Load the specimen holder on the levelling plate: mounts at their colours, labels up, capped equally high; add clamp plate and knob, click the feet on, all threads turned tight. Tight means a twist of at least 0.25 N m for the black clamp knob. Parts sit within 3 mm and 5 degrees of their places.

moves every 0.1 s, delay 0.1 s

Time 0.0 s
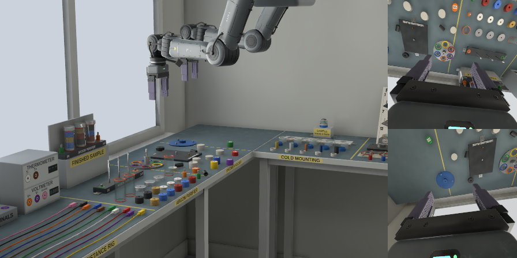C511 R494582978500600500458500409094e567535924 L464589878500600500458500409094e525538812

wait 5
R507508490 L509500488e503504488
R516516478 L518500474
R524521467 L526502462
R526519463 L527501458
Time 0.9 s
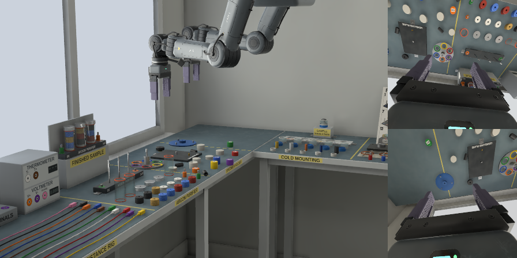C511 R498585973500600500458500409094e571538920 L468589873500600500458500409094e528540806

R528515460 L527500457
R529511459 L527500456
R529507459 L526500455
R529504459 L524500455
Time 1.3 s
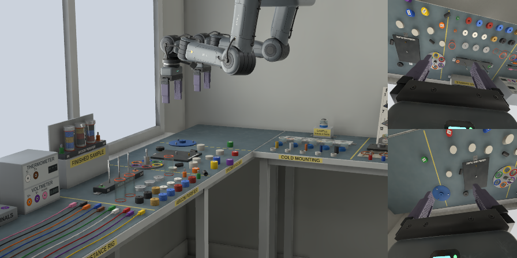C511 R510592956500600500458500409094e586544908 L480589853500600500458500409094e540545788

R530502458 L523501454
R530501458 L522501454
R530500458 L521500453
R530500459 L519500453
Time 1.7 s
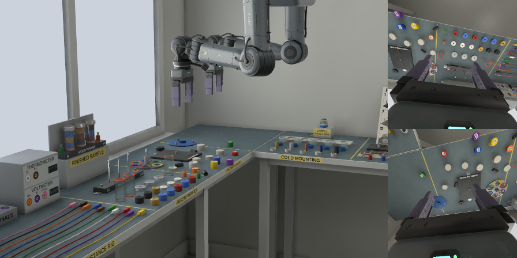C511 R523593937500600500458500409094e604545897 L490589833500600500458500409094e555543771

R530500459 L517501452
R530500459 L515501452
R529500458 L512500451
R529500458 L509500451
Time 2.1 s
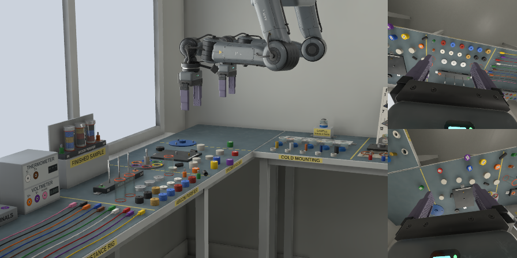C511 R537593919500600500458500409094e624541893 L498589812500600500458500409094e573537764

R530500459 L506500450
R529500460 L503501451
R524500466 L500501458e511499525
R518500475 L498500469
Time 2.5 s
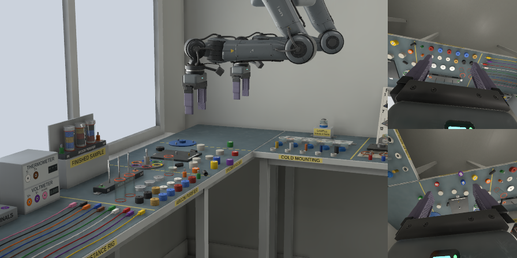C511 R550593900500600500458500409094e641534901 L501589789500600500458501409094e589533774

R509500486 L497500483
hold
hold
R500500500
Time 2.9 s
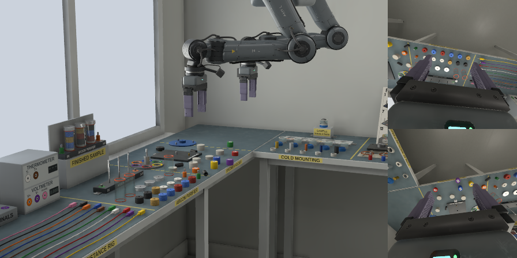C511 R555592893500600500458500409094e644531908 L501589781500600500458500409094e589534780

L500500500
B506502500
B518505500
B530508500
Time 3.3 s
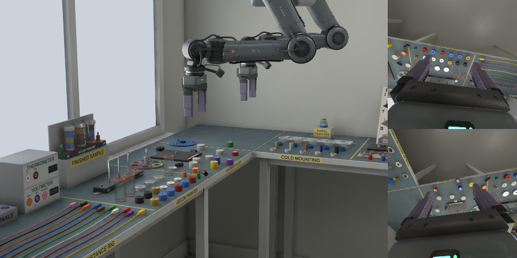C511 R555593893500600500458500409094e644531907 L501589781500600500458500409094e589534779

B541511500
B549514500
B555516500
B559517500
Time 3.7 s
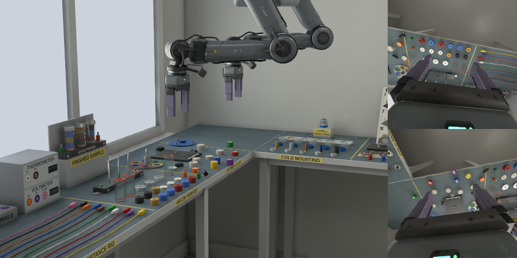C511 R537592896500600500458500409094e626531910 L483589783500600500458500409094e571534782

B560517500
B558516500
B552515500
B545513500
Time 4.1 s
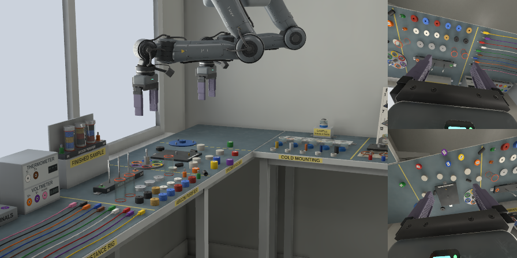C511 R510592900500600500458500409094e599531914 L455589788500600500458500409094e544534786

B536510500
B525507500
B513504500
hold
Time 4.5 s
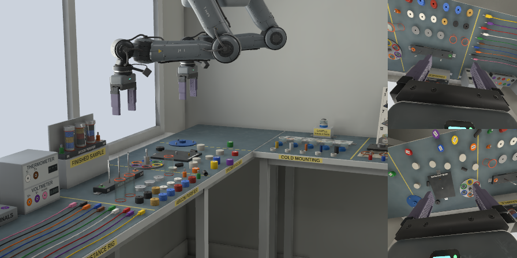C511 R492592903500600500458500409094e582531917 L438589790500600500458500409094e527534789

hold
hold
hold
hold
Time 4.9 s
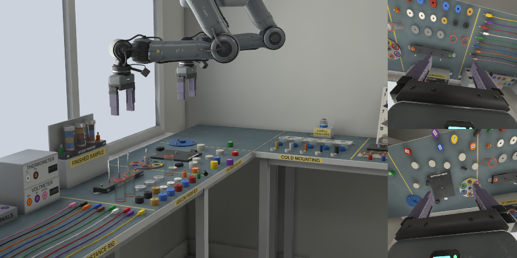C511 R492592903500600500458500409094e581531917 L438589790500600500458500409094e526534789

hold
R500502500 L500502500
R500509500e500509500 L500509500e500509500
R500517500e500518500 L500517500e500518499
R500522500e500522500 L500522500e500522500
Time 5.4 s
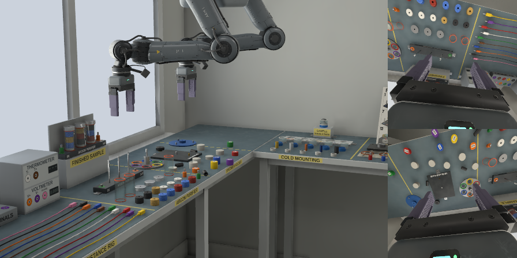C511 R492596903500600500458500409094e581535917 L438592790500600500458500409094e526538789

R500524500e500521500 L500524500e500521503
R500524500e500521499 L500525500e500521503
R500520500e500521500 L500521500e500520500
R500513500e500519501 L500513500e500519495
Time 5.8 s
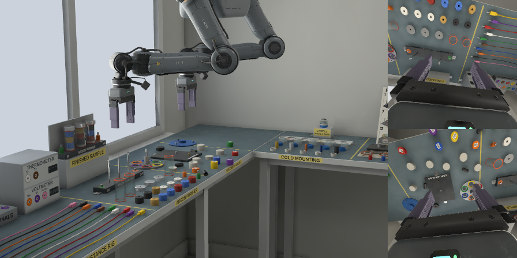C511 R492605903500600500458500409094e581542917 L437601790500600500458500409094e526545790

hold
hold
hold
hold
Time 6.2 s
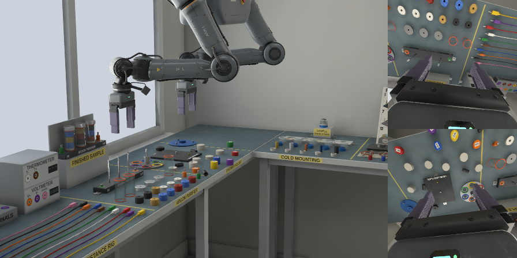C511 R492608903500600500458500409094e581547917 L438604790500600500458500409094e526549788

R500501500
R497503499500503500460
R488509498500511500460
R478515497500519500460
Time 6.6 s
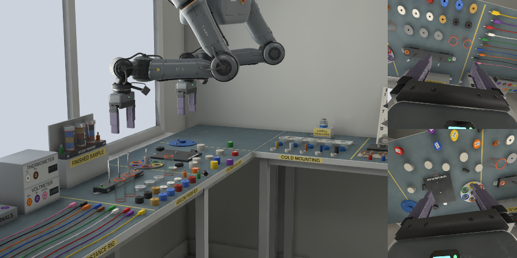C511 R491609903500600500457500410094e581547917 L438605790500600500458500409094e526549789

R470521495500526500500
R467524494500530500460
R465525494500531500472
R465525494500531501500
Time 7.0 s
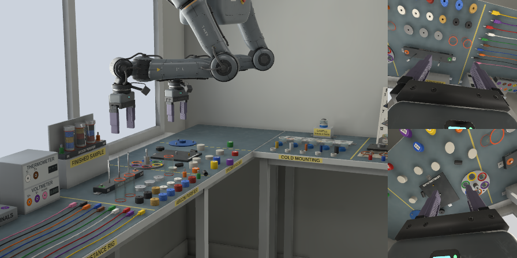C511 R479617901500600500427500432055e568554916 L437605790500600500458500409094e526549789

R466524494500531501500
R466524494500531500500
R467523495500531500500
R470522495500531500500
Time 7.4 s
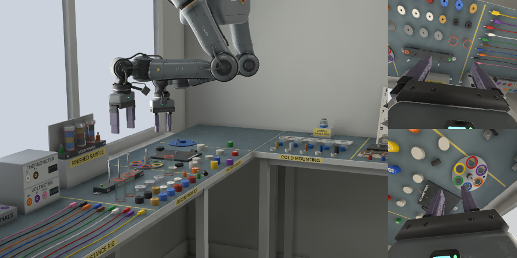C511 R464629898500600500403500474041e551559910 L438605790500600500458500409094e526549789

R474520496500530500500
R478517496501527501500
R482517497501517501500
R487515498500507500500
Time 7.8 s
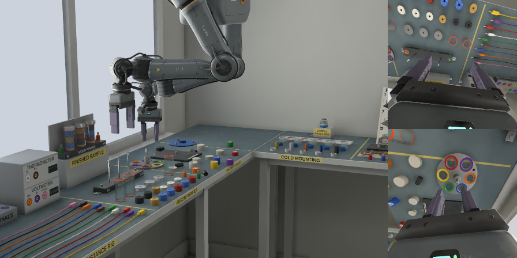C511 R452638896500600500402500519041e537560901 L437605790500600500458500409094e526549789

R493508499
hold
hold
hold
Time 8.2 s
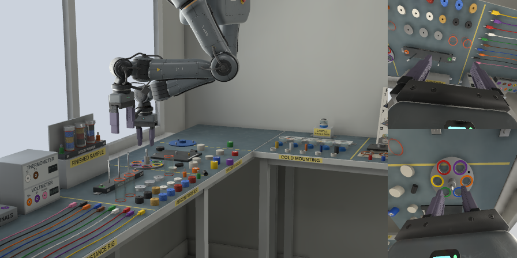C511 R448642896500600500403500525041e532560898 L438605790500600500458500409094e526549789

hold
R501513500
R501527500
R501532499
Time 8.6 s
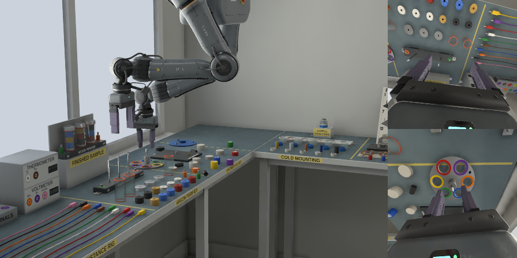C511 R449646896501600500403501525041e532560897 L438605790500600500458500409094e526549789

R500530500
R500526501
R500519500
R500511500
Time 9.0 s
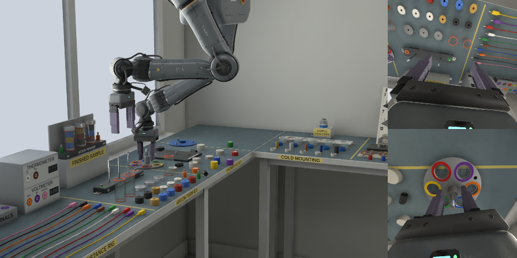C511 R449658896500600500403500525041e526559894 L437605790500600500458500409094e526549789

hold
hold
hold
R501500500500500500460
R501500500500500500460
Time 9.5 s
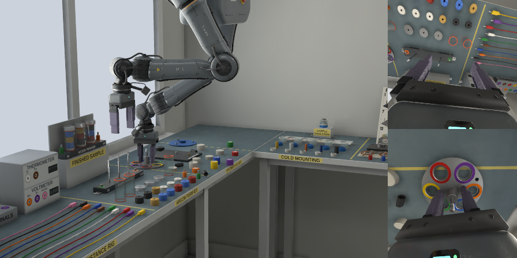C511 R449660896500600500403500525041e525559894 L438605790500600500458500409094e526549789

R500500500500500500460
hold
R500500500500500500465
hold
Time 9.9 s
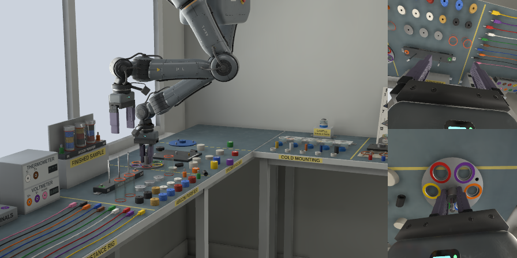C511 R449660896500600500403500525023e525559894 L437605790500600500458500409094e526549789

R501498501500499500500
R505492507500492500500e513503509
R509486512500484500500e522505516
R511488515500476500500
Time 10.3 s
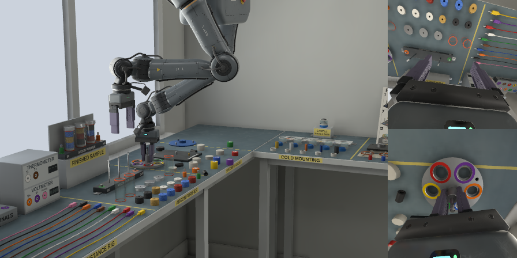C511 R450658898500600500401500517023e527559895 L437605790500600500458500409094e526549789

R509491512500469500500
R509493512500466500500
R511495514500466500500 L500500500
R513496517500466500500
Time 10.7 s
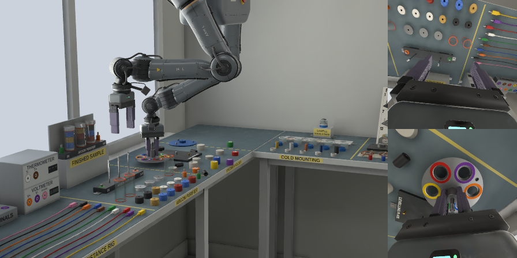C511 R455654903500600500405500470023e536561904 L437605790500600500458500409094e526550789

R513495517500466500500
R514495518500467500500
R514495519500467500500
R515495520500466500500
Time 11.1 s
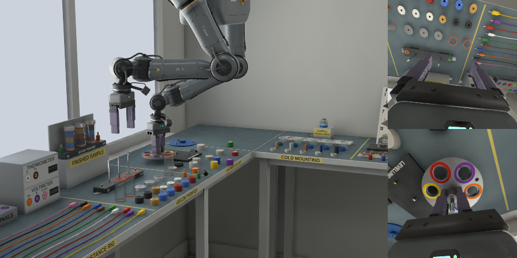C511 R461652911500600500433500426023e543560912 L438605790500600500458500409094e526550789

R515495520500466499500
R515495519500466499500e510496522
R515495519499466500500e509495524
R514495519499466500500e508494523
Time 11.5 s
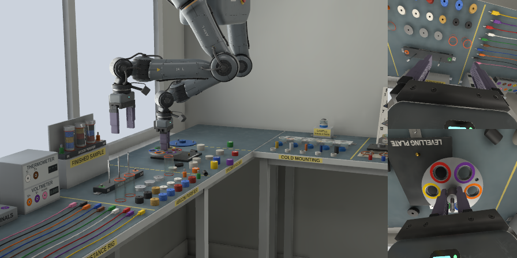C511 R468651919500600500480500402023e549559921 L438605790500600500458500409094e526550789

R513497518500467500500e506494523
R512497516500466500500
R511497514500466500500
R511499515500467500500
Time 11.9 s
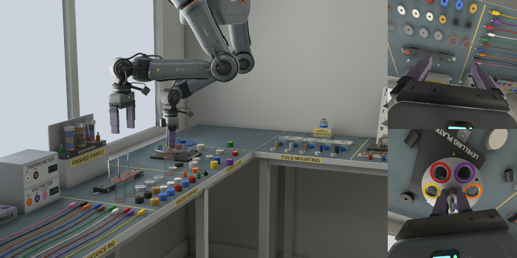C511 R474649927500600500533500405023e552556932 L438605790500600500458500409094e526550789

R512501515500468500500
R510505513500473500500
R507508509500481500500
R503505505500491500500
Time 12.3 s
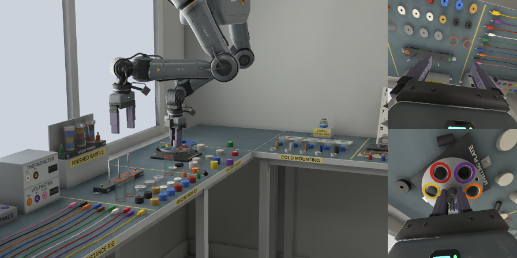C511 R479651933500600500570500429023e552552944 L438605790500600500458500409094e526550789

hold
R500499500
R500499500500500500500
hold
R499501499500501500500
R498504498
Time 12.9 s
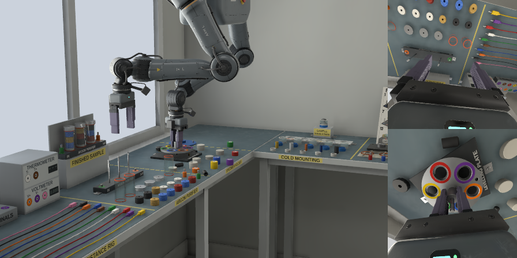C511 R479652934500600500574500432023e551551946 L438605790500600500458500409094e526549789

R498506498
R499508500
R500509501
R500509500
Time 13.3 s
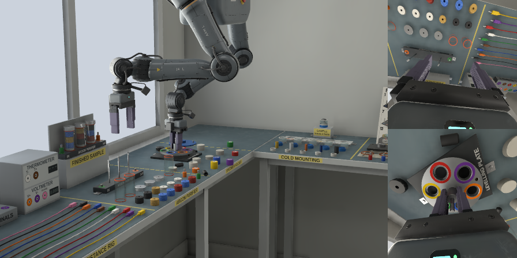C511 R479655933500600500573500432023e550552945 L438605790500600500458500409094e526549789

R500504500
hold
hold
R500500500500501500519
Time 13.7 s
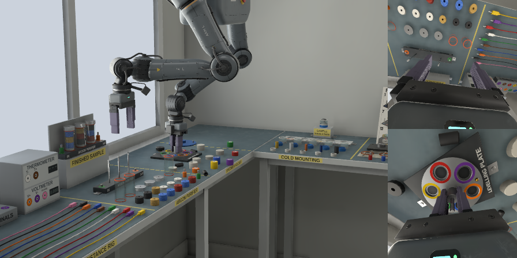C511 R479657933500600500573500432023e549552945 L438605790500600500458500409094e526549789

hold
hold
hold
hold
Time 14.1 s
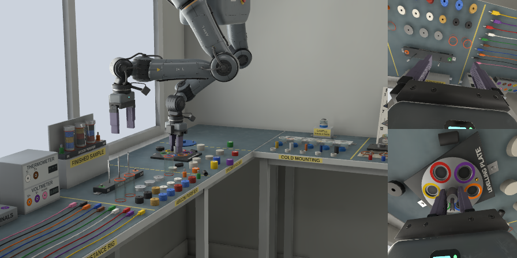C511 R479657933500600500573500431036e549552945 L438605790500600500458500409094e526549789

R500501500
R500492500
R500475500
R501461500
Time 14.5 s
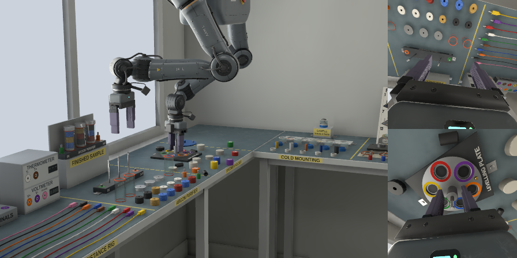C511 R479655933500600500573500431042e549552945 L438605790500600500458500409094e526550789

R503453500
R516462501500504500500
R537486502500510499500
R553505503500514499500
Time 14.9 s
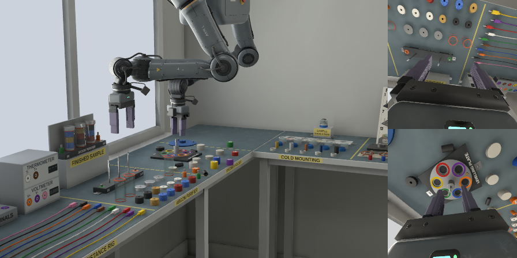C511 R483638934499600500569501428042e557550945 L437605790500600500458500409094e526550789

R555512503500514500500
R554514503500512500500
R553515503500511500500
R553515503500512500500
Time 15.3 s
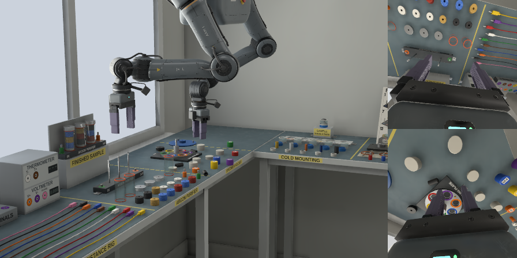C511 R508643935500600500554500416042e576540947 L438605790500600500458500409094e526550789

R553514503500512500500
R553515503500512500500
R553515503500514500500
R547515502500512500500
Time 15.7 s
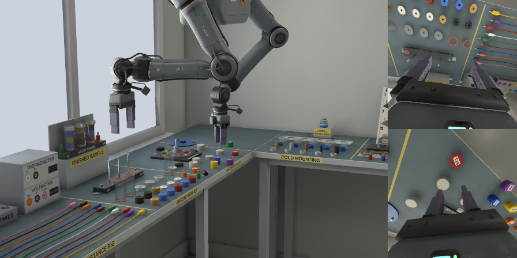C511 R531650936500600500537500407042e589530948 L438605790500600500458500409094e526550789

R535515501500508500500
R520511501
R508505501
hold
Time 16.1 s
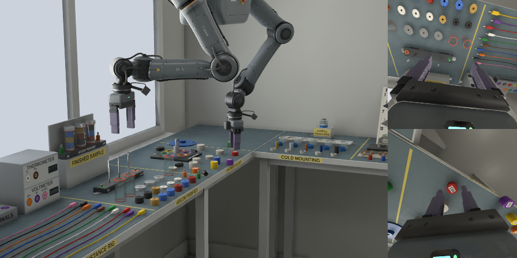C511 R545655937500600500527500404042e594526946 L438605790500600500458500409094e526550789

hold
hold
R499506499
R499512499
R499513499
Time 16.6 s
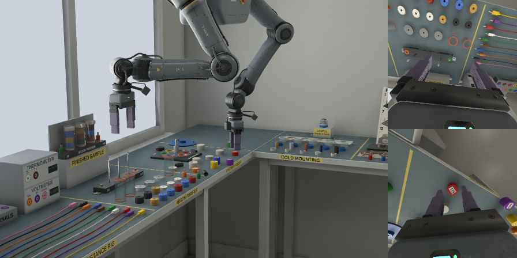C511 R544657937500600500527500404042e593528945 L438605790500600500458500409094e526549789

R499510500
hold
R500501500
hold
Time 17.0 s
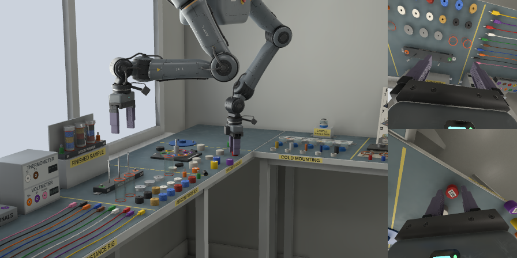C511 R544661937500600500527500404042e592530944 L438605790500600500458500409094e526549789

hold
R500500500500500500460
R500500500500500500460
R500500500500500500460
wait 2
R500500500500500500470
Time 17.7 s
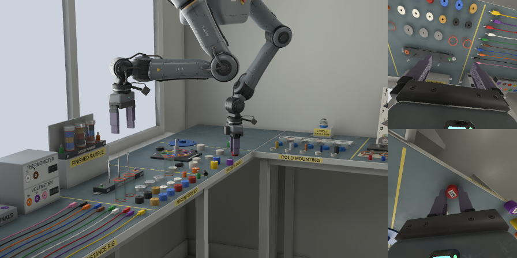C511 R544661937500600500527500404029e592530944 L438605790500600500458500409094e526550789

R500498500500501500500
R497487501500503500500
R491477502500506500500
R475479504500511500500
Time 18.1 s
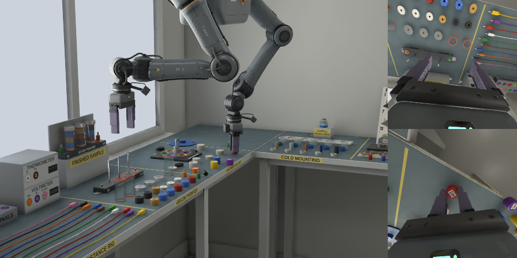C511 R543657937500600500524500403028e593528944 L438605790500600500458500409094e526550789

R459486504500516500500
R451493505500517500500
R451498506500515500500
R451500507500515500500
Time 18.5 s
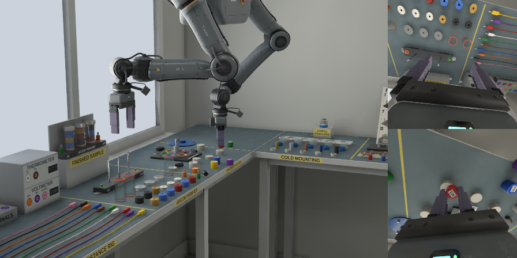C511 R525651939500600500501500400028e590533942 L438605790500600500458500409094e526550789

R450501507500515500500e470530481
R450501506500514500500
R451501505500514500500
R452501506501516500500
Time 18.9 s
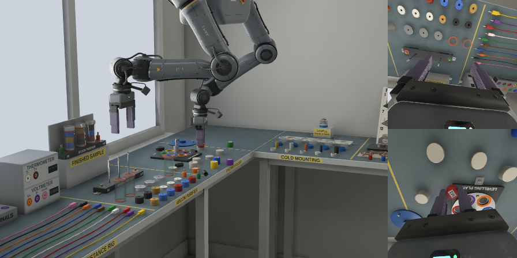C511 R501652943500600500476500403028e573549933 L438605790500600500458500409094e526549789

R454502506501517500500
R463504505500512500500
R475506504500506500500
R488504502
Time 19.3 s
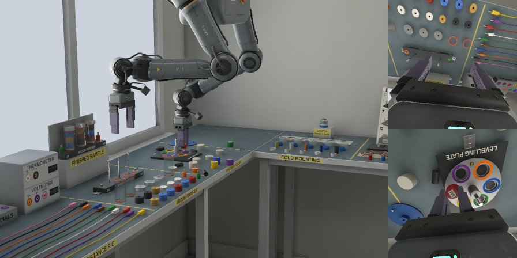C511 R485653945500600500459500409028e561554929 L437605790500600500458500409094e526549789

hold
hold
hold
hold
hold
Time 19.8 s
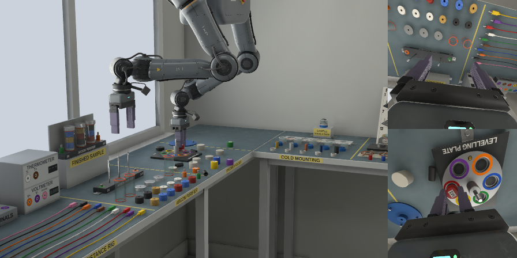C511 R483654945500600500459500409028e558555929 L438605790500600500458500409094e526549789

R500503501
R500506501
R500508501
R500509500
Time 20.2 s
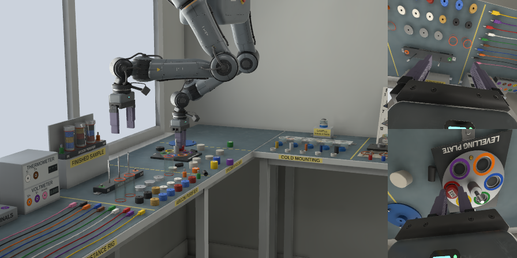C511 R483656945500600500458500409028e557555930 L438605790500600500458500409094e526549789

R500506500
hold
hold
R501501500500500500514
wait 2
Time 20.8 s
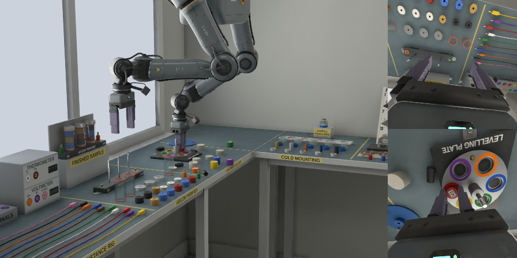C511 R483658945500600500459500409028e556555930 L438605790500600500458500409094e526549789

hold
hold
hold
R499497500
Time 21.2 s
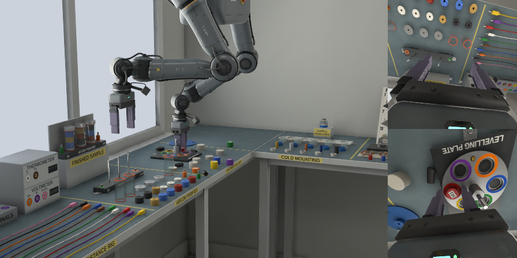C511 R484658945500600500459500409042e556555930 L438605790500600500458500409094e526549789

R499485500
R501472499500499500500
R504463493500495500500
R508461485500491500500
